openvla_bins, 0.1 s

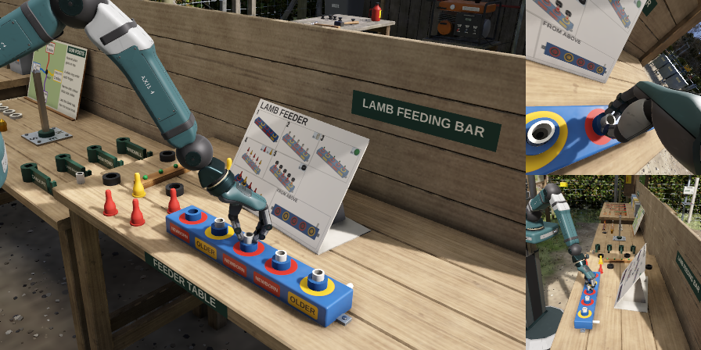R -31 135 1193, -1 91 41, 100 0 4, 16, tips 14 29 124, 24 61 126, 6 61 125. Base. Camera 698, 1 -91 -41

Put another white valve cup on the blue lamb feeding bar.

128 128 128 128 128 128 3 128 126 128 128 128 128 128 129 128 128 128 128
